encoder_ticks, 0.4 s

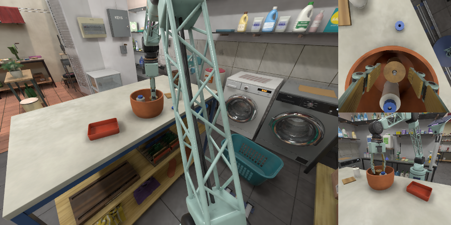R joints 28 30 88 0 62 -82, 735 -377 123, 0 0 -100, -81 58 0, 82. Torso joints 144. Camera 44 147 527, 60 -59 -53, -70 -71 0
2368,2389,3053,2048,2751,1111,82,144

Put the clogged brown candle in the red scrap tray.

2368,2391,3059,2048,2740,1111,82,144
